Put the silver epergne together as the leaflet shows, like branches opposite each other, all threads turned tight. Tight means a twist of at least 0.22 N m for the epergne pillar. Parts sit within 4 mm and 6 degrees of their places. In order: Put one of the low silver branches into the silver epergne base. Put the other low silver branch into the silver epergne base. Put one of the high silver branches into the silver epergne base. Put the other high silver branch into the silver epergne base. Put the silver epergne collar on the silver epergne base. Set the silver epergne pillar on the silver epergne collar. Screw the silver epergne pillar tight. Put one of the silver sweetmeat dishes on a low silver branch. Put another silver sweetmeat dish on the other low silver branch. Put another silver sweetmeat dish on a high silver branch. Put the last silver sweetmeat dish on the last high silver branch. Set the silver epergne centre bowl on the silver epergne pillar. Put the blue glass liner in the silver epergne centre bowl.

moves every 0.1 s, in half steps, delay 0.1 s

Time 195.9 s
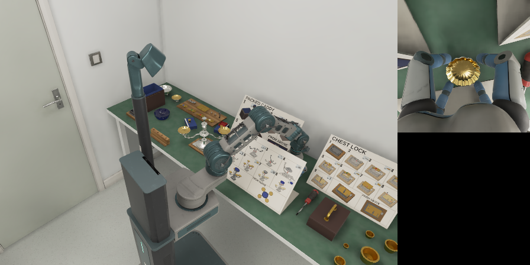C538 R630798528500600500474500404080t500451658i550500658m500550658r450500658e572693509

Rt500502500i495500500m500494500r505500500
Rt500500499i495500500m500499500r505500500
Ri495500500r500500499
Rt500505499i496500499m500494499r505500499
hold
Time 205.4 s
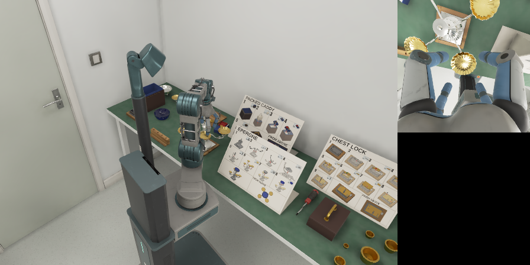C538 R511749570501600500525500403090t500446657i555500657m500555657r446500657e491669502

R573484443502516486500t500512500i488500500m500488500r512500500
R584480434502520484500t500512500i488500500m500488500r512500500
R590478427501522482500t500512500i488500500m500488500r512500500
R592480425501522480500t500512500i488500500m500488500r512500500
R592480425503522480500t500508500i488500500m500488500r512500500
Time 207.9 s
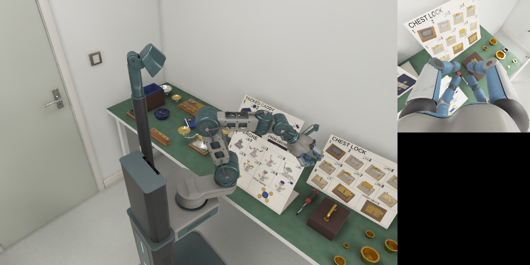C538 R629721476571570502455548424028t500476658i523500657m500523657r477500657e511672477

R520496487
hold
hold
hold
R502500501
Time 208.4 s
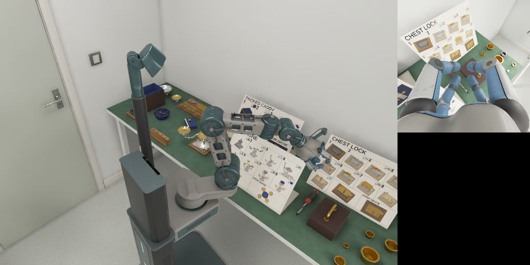C538 R635720471574567503455552428028t500476658i523500657m500523657r477500657e515671476

B500500501
B500500506
B500500513
B500500520
B500500525
R499500502 B500500531
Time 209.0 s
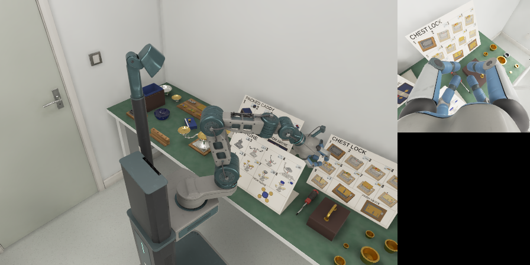C538 R634720476574567506458553426028t500476658i523500657m500523657r477500657e514671477

B500500537
B500500543
B500500548
B500500553
B500500557
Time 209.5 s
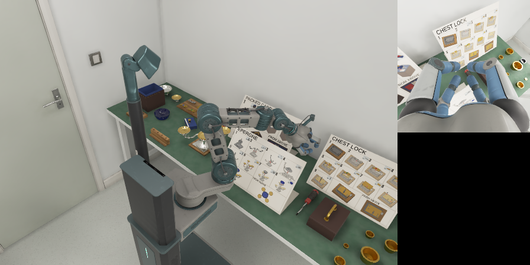C538 R630720499572567517470553421028t500476658i523500657m500523657r477500657e511671482

R499500502 B500500562
B500500566
B500500570
B500500573
B500500576
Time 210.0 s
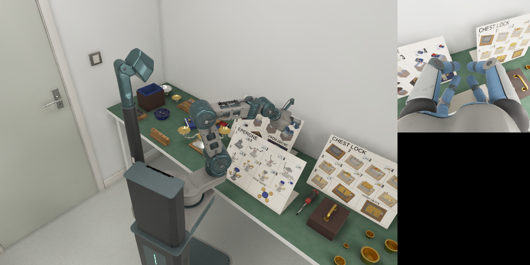C538 R615720535566567534490553416028t500476658i523500657m500523657r477500657e504671489

B500500578
B500500581
B500500582
B500500583
B500500584
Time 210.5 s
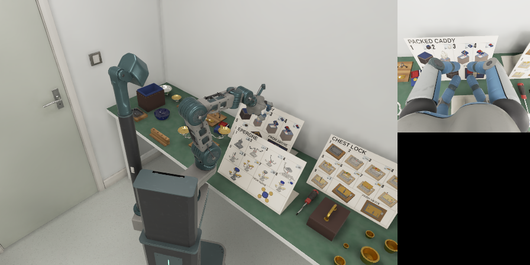C538 R585720572553567552516552416028t500476658i523500657m500523657r477500657e494671494

B500500584
R498500501 B500500583
B500500582
B500500581
B500500579
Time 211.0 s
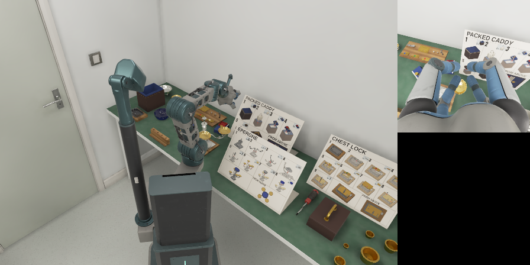C538 R544720599534567566541552426028t500476658i523500657m500523657r477500657e481671497

B500500577
B500500574
B500500570
R502498500 B500500566
B500500562
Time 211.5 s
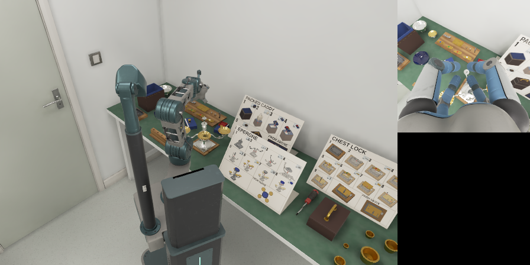C538 R500720611513567573561552441028t500476658i523500657m500523657r477500657e470671495

B500500558
B500500553
B500500548
R502500498 B500500542
B500500537
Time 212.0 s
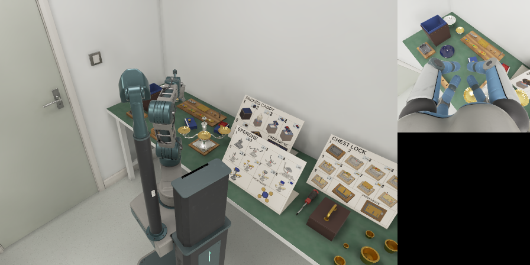C538 R466720612497567574572552455028t500476658i523500657m500523657r477500657e462671492

B500500531
B500500525
B500500518
B500500512
R502500501 B500500506
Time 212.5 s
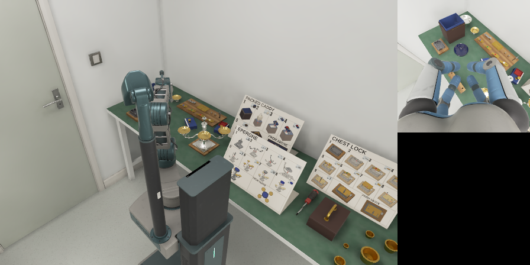C538 R449720609489567573577552464028t500476658i523500657m500523657r477500657e458671489

B502500502
B508500500
B517500499
B525500499
B533500500
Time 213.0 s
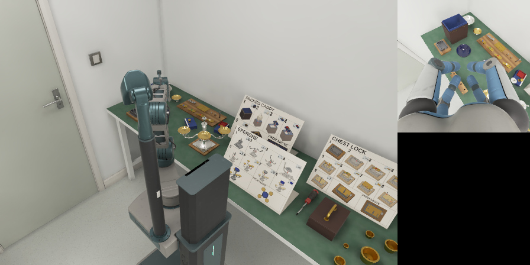C538 R446720611488567573577553465028t500476658i523500657m500523657r477500657e455671492

B540500500
B547500500
B553500500
B558500500
B562500500
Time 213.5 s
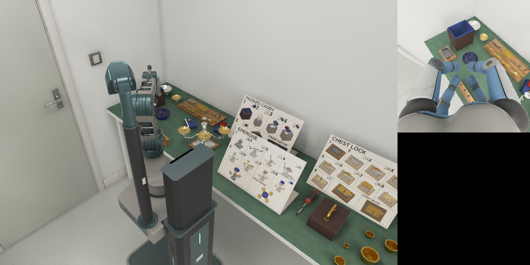C538 R429720628488567573577553465028t500476658i523500657m500523657r477500657e439671509

B565500500
B567500500
B569500501
B569500501
B568500500
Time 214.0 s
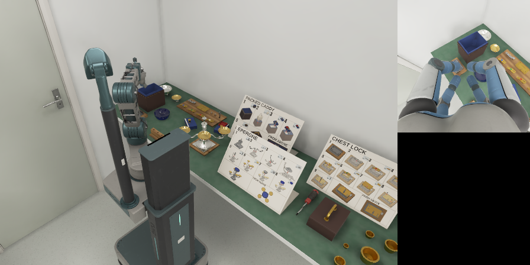C538 R404720655488567573577553465028t500476658i523500657m500523657r477500657e414671535

B566500500
B564500500
B560500500
B555500500
B549500500
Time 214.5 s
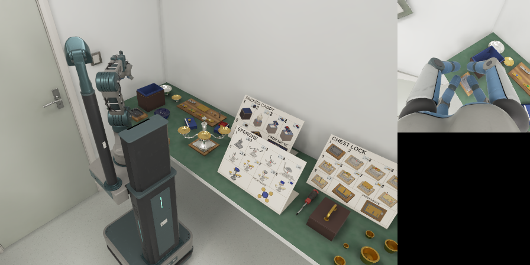C538 R378720681488567573577552465028t500476658i523500657m500523657r477500657e389671561

B543500500
B536500500
B529500500
B521500500
B512500500
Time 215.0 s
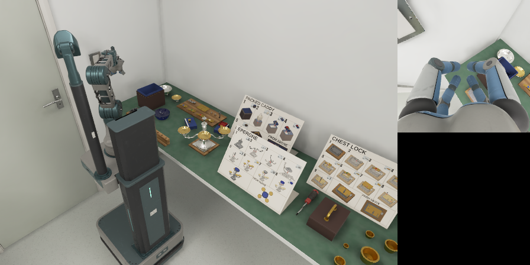C538 R363720697488567573577552465028t500476658i523500657m500523657r477500657e373671578

B505500499
B505500492
B512499479
R500502504500502500500 B520499464
B527499453
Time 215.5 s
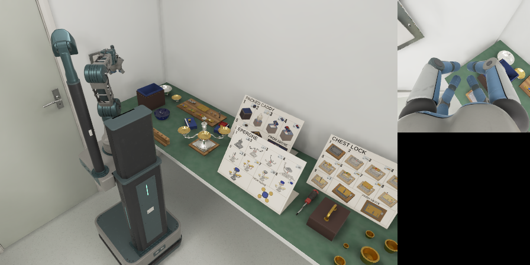C538 R364720702490567574576553462028t500476658i523500657m500523657r477500657e370671582

B533498444
R502500501 B538497435
B541497431
B542497431
B542497431
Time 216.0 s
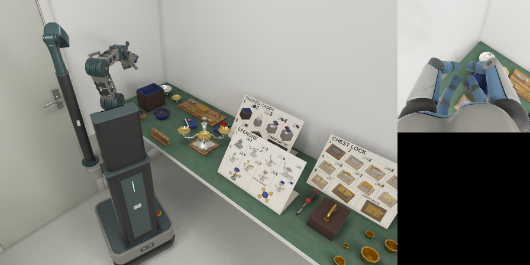C538 R388720720508567574565553445028t500476658i523500657m500523657r477500657e367671602

B540497433
B536498440
B531498450
B525499460
B517499472
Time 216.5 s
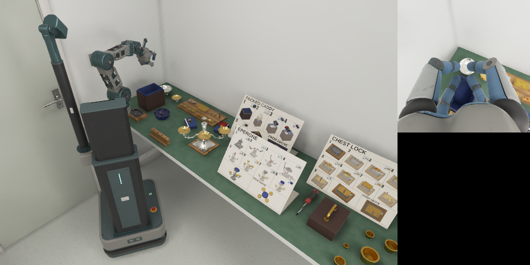C538 R418720733525567570550553431028t500476658i523500657m500523657r477500657e368671623

R498500498 B509499485
R496498499
hold
hold
hold
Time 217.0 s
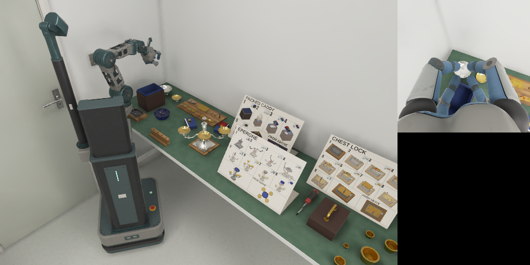C538 R424720735529567568546553429028t500476658i523500657m500523657r477500657e369671628

R512512490 B500500500
R529526479498500500500
R549546465
R563562456496500503500
R569578451496500503500
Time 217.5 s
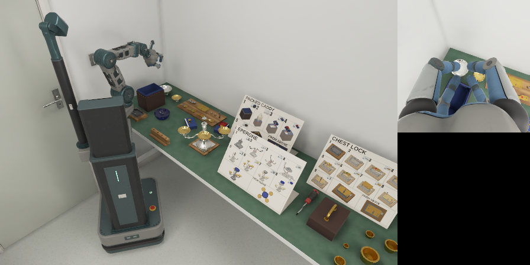C538 R429725731529568568546552428028t500476658i523500657m500523657r477500657e370671628

R567588454496500503500
R560598457
R550604463498500500500
R534600474498500500500
R523592482498500500500e561494546
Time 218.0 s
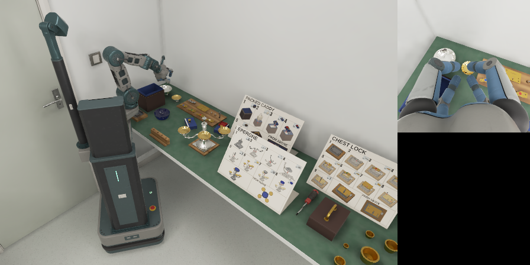C538 R446750719528570566545551427028t500476658i523500657m500523657r477500657e383669633

R514592487498500500500e554500568
R509598492e562510576
R504594497e572520563
R502572498e562522542
R502546498e539518526
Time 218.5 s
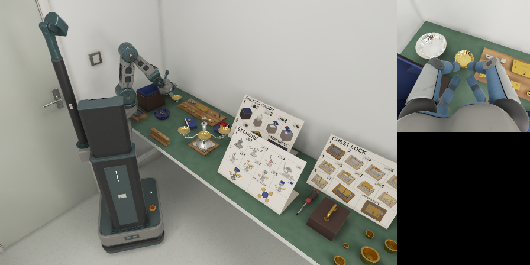C538 R450775716528571565545550426028t500476658i523500657m500523657r477500657e401671649

R500520500
R498504500
hold
hold
hold
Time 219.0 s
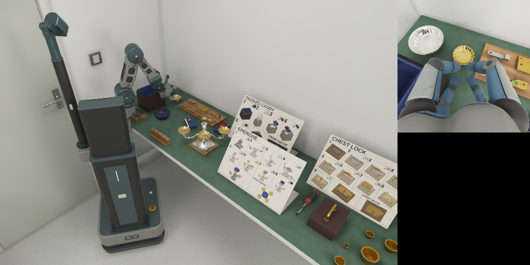C538 R450781716528571565545550426028t500476658i523500657m500523657r477500657e406673652

R504518510
R508538521
R511556530e544540543
R514562534e540550546
R512556532
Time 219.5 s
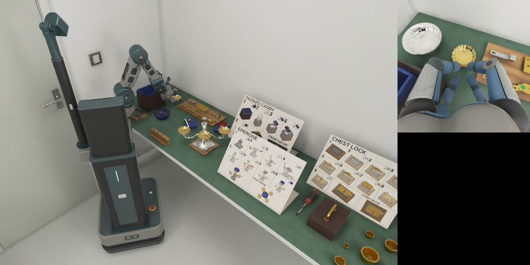C538 R452788720527571565545550426028t500476658i523500657m500523657r477500657e413678657

R513544528
R512532522
R507522519
R504512511
hold
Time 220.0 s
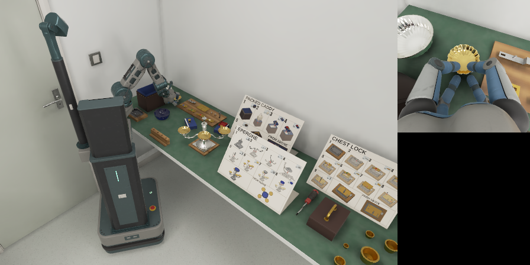C538 R454799727528571565545550426028t500476658i523500657m500523657r477500657e420687665

hold
hold
Rt500505500i496500500m500496500r504500500
hold
Rt500505500i495500500m500495500r504500500
Rt500505500i495500500m500495500r505500500
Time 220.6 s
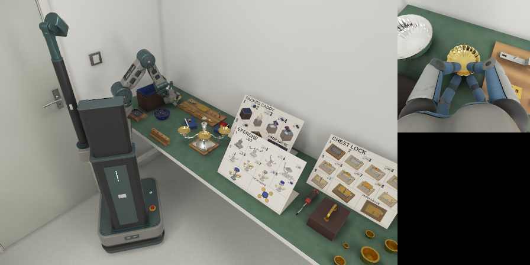C538 R455800728528571565545550426022t500480658i521500657m500521657r479500657e420688666

Rt500505500i495500500m500495500
Rt500505500i495500500m500495500r505500500
Rt500506500i495500500m500495500r505500500
Rt500506500i495500500m500495500r505500500
Rt500506500i495500500m500499500r499500500
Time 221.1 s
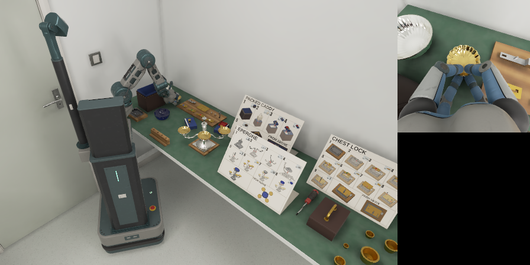C538 R455800728528571565545550426009t500487658i514500657m500514658r485500658e420688666

Rt500503499i498500499m500498499r502500499
Rt500506496i492500495m500491495r509500495
Rt500510493i486500491m500484491r516500491
R500496500t500513492i482500489m500481489r520500489
R500478500t500512493
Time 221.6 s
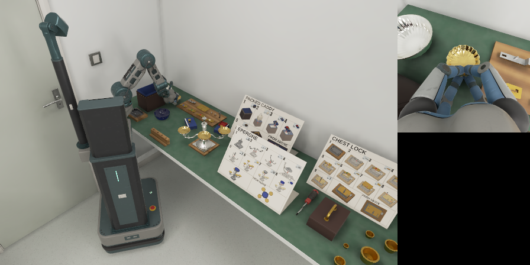C538 R455800728528571565545550426003t500490657i512500657m500512657r486500657e420688666

R500458500
R500440498r518500490
R501432496
R505434485498504502500
R511442470496510503500
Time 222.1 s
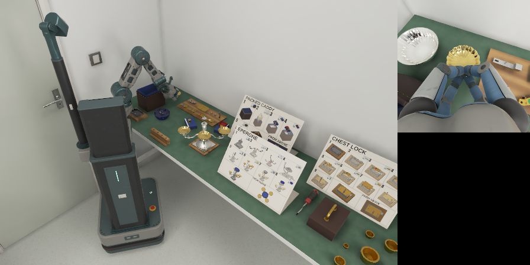C538 R455788727528571565545550426002t500491657i511500657m500512657r487500657e412680661

R519452446496516503500
R528462426494522503500
R537466408495528505500
R541466397495532505500
R542466391494534503500e447488473
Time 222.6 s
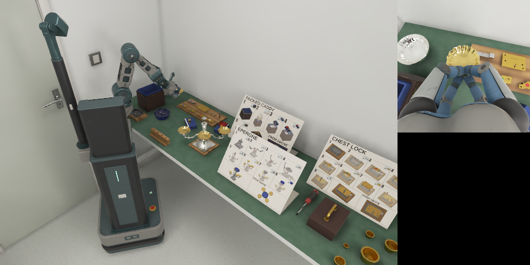C538 R461776711536574557531548418002t500491657i511500657m500512657r487500657e399672651

R542466389496534501500e444494483
R540466390496534501500e453496484
R543464389498534498500
R546464389498534498500
R543466389500534498500
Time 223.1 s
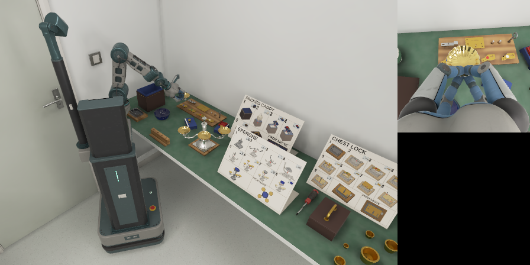C538 R472766681550576542504546411002t500491657i511500657m500512657r487500657e387670645

R543466389501536496500
R542466389501534494500
R539468396501532494500
R536470406503528493500
R528478428503522493500
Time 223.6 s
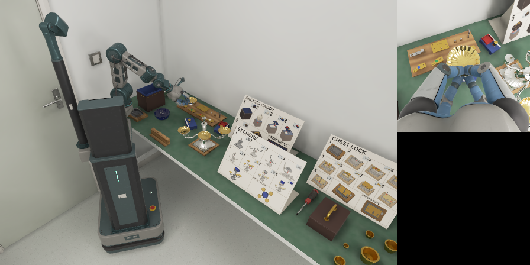C538 R483757651563573525478548415002t500491657i511500657m500512657r487500657e384669643

R518484450501516496500
R510492476
hold
hold
R498498500500500498500
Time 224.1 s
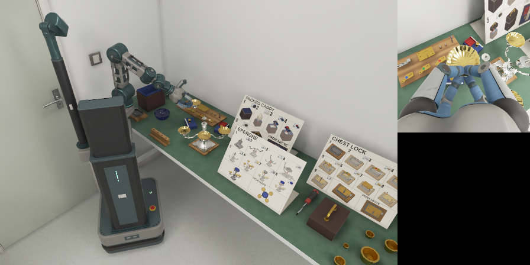C538 R487754640568571518470550419002t500491657i511500657m500512657r487500657e385669642

hold
R500500500
R504500497
R514504485
R527508469502500500500
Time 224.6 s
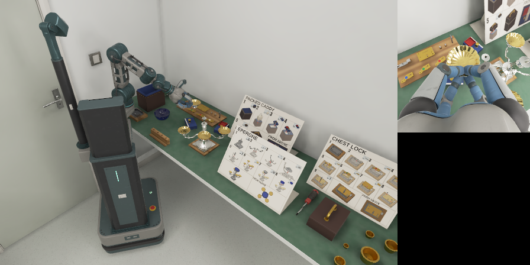C538 R487754640568571518470550419002t500491657i511500657m500512657r487500657e385669642

R543512454
R551512444
R551514444502500500500
R544516450
R531520466
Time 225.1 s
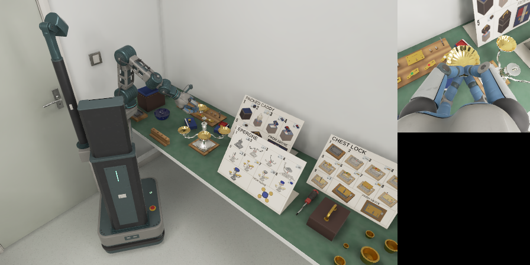C538 R498757628568571519470551419002t500491657i511500657m500512657r487500657e399670634

R515524481
R505524493
R500522498
R500518498
R499516496
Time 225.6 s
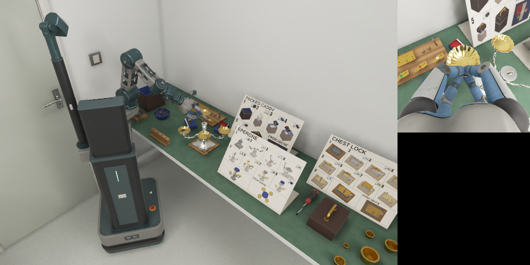C538 R503763623568570519470551419002t500491657i511500657m500512657r487500657e407672629

hold
hold
hold
hold
Rt500505497i491500495m500491495r510500495
Rt500501500i499500500m500501500r501500500
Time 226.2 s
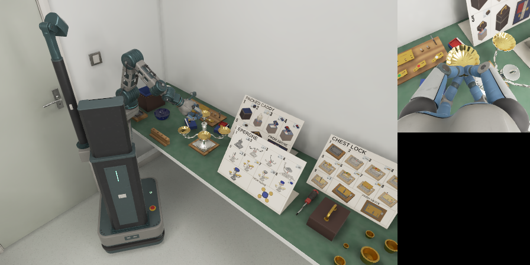C538 R502764622569570519470551419002t500491657i512500657m500512657r487500657e408672628

Rt500498500i502500500m500502500r498500500
Rt500496500i504500500m500504500r496500500
Rt500488499i511500499m500510499r490500499
Rt500484500i514500500m500513500r487500500
Rt500489500i511500500m500508500r491500500
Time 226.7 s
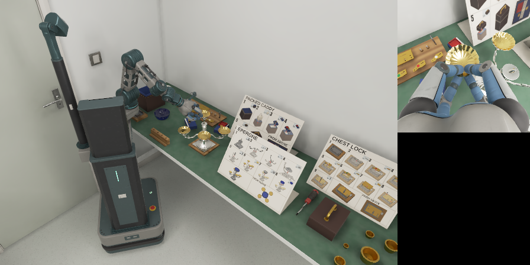C538 R502765622569570519470551419012t500485657i516500657m500517657r482500657e408672628

Rt500496501i505500501r498500501
R494494499r501500500
R481480497i499500500r502500500
R468462493i499500500
R462446490i498500500
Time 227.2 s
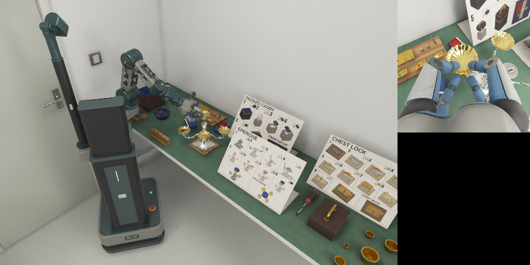C538 R501763622568570519470551419031t500475658i526500658m500525657r475500658e406672629

R464444490
R470452493
R481468495
hold
hold
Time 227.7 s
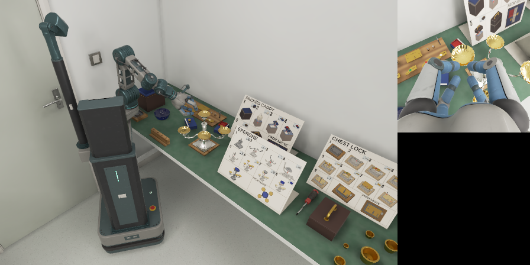C538 R492751620569570519470551419031t500475658i525500658m500525657r475500657e395669635

hold
hold
R493500516498498500500t500494500i506500500m500506501r494500500
R484500535496494503500t500483500i518500500m500518501r482500500
R473500566493492507500t500472500i529500500m500529500r471500500
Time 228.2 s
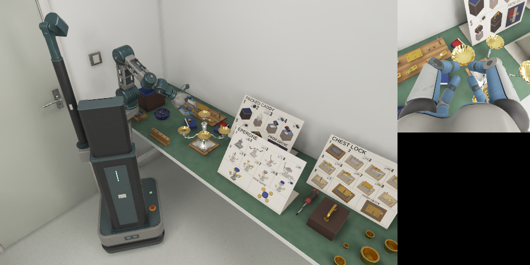C538 R492750621568571519470551419033t500474658i525500658m500526657r475500657e394669636

R464500585492490510500t500465500i536500500m500536500r464500500
R457498601492486510500t500463499i539500499m500538499r461500499
R452498610492484510500t500472499i530500499m500530499r470500499
R451500612490484512500
R453498612490484512500
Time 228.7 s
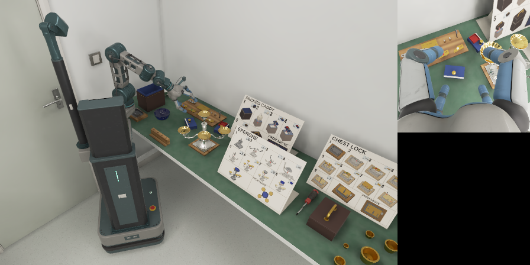C538 R482750644561577521476543413128t500425658i573500658m500572658r427500658e381669643

R453498612492482510500m500503500r497500500
R453500612492482510500
R453500612492482512500
R453498614494482511500
R453498614493482509500
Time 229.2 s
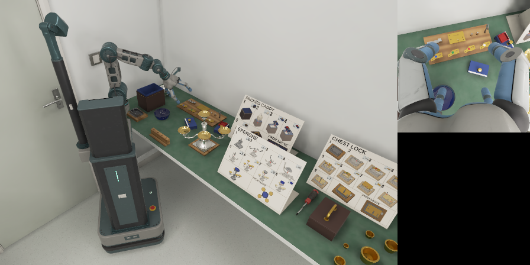C538 R469750674549584523487533407142t500420657i580500657m500581657r419500657e372669645

R451500612493482509500
R451500612495482509500
R453500612496480511500
R455500612496480511500
R455500612497480509500
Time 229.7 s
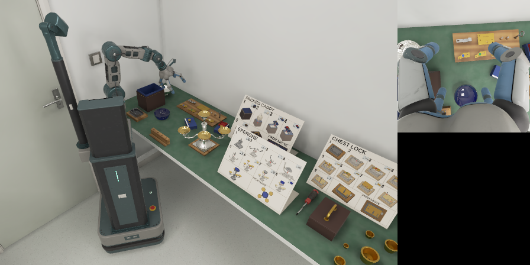C538 R456750705537590525500527404142t500420657i580500657m500581657r419500657e375670651

R453500614497480509500
R451500612497480509500
R453504612498482511500
R454508610498482511500
R459522605494482511500
